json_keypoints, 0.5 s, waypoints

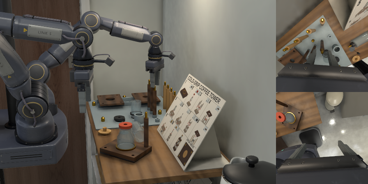R 241 -335 293, 0 0 -100, -20 -98 0, 110. L 615 241 184, 0 0 -100, -64 -77 0, 39. Base. Camera 172 -1631 712, 18 94 -28, 98 -19 -1
{"right": {"points": [241.4, -335.3, 413.1, 254.5, -271.3, 293.3, 228.2, -398.6, 292.9]}, "left": {"points": [615.4, 241.3, 303.7, 596.7, 218.5, 183.7, 634.1, 263.8, 183.7]}, "base": [0.0, 0.0, 0.000]}

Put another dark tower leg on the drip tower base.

{"right": {"points": [241.5, -335.2, 413.2, 254.5, -271.3, 293.3, 228.2, -398.6, 293.0]}, "left": {"points": [615.2, 241.1, 242.8, 596.5, 218.4, 122.9, 634.0, 263.7, 122.8]}}
